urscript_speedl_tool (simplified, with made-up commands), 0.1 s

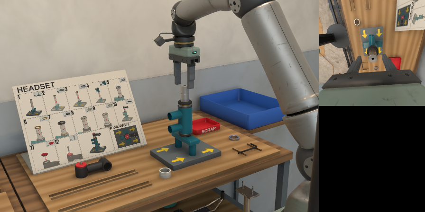R 72 305 1196, 0 100 -1, -52 0 85, 62. Camera 581, -1 30 95, 100 3 0

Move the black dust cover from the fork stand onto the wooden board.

speedl(in_tool([-0.001, -0.003, 0.135, 0.00, 0.00, 0.00]), a=5)
rq_move(111)
